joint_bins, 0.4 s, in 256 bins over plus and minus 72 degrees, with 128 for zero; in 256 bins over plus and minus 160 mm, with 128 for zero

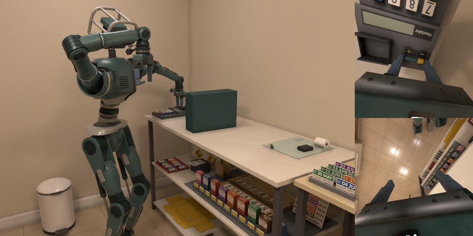R joints 148 54 -116 115 -52 98 -125, 343 -237 397, 0 0 -100, 0 100 0, 110. L joints 70 100 -111 48 122 -64 -10, 136 784 66, 0 0 -100, -77 64 0, 53. Torso joints 467. Base. Camera 977 -1472 562, -35 91 -24, 94 35 -2

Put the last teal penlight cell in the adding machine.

128 128 128 128 128 128 128 255 128 129 130 129 126 127 129 123 128 128 128 128
